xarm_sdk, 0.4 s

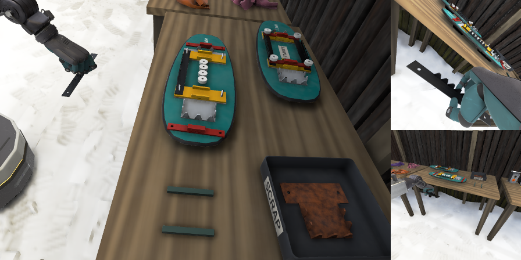R 794 -7 829, 0 -1 -100, 100 -3 0, 3, tips 18 30 105, 18 63 105, 7 33 71, -8 29 66, -17 31 57. Base. Camera 1164 -660 1338, 3 68 -73, 99 7 10
arm.set_servo_cartesian([793.9, -6.9, 829.0, -179.8, 0.4, 88.0])
arm.set_gripper_position(25)
arm.move_thumb(17.8, 30.3, 104.8)
arm.move_index(18.5, 63.4, 104.9)
arm.move_middle(6.6, 32.8, 71.3)
arm.move_ring(-8.0, 28.6, 65.8)
arm.move_little(-16.6, 30.5, 57.4)
base.move(0.0, 0.0, 0.0)

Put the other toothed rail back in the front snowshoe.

arm.set_servo_cartesian([794.5, -6.9, 867.2, -179.8, 0.5, 88.2])
arm.set_gripper_position(0)
arm.move_thumb(17.9, 34.5, 102.0)
arm.move_index(19.1, 59.1, 103.3)
arm.move_middle(6.6, 32.3, 72.1)
arm.move_ring(-8.3, 28.7, 64.7)
arm.move_little(-16.4, 31.0, 58.9)
base.move(-0.3, 0.0, 0.0)
